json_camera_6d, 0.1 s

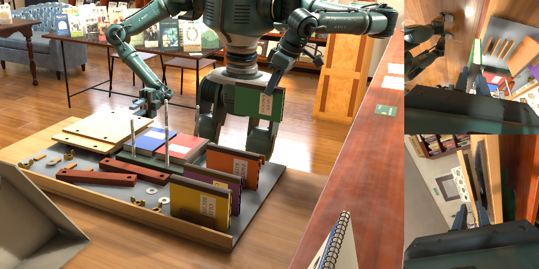R -245 -81 1490, -44 36 -82, -1 91 41, 22. L 197 -130 1203, -31 78 54, -47 37 -80, 18. Base. Camera 603, 2 -91 -42
{"right": {"position": [-0.245, -0.081, 1.490], "rotation": [-0.898, -0.188, 0.399, -0.009, 0.912, 0.410], "gripper": 0.022}, "left": {"position": [0.197, -0.130, 1.203], "rotation": [0.826, 0.505, -0.249, -0.468, 0.369, -0.803], "gripper": 0.018}, "base": [0.000, 0.000, 0.000]}

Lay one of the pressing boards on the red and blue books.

{"right": {"position": [-0.253, -0.075, 1.481], "rotation": [-0.898, -0.188, 0.399, -0.009, 0.912, 0.410], "gripper": 0.022}, "left": {"position": [0.197, -0.130, 1.203], "rotation": [0.825, 0.507, -0.248, -0.468, 0.368, -0.803], "gripper": 0.000}, "base": [0.000, 0.000, 0.000]}
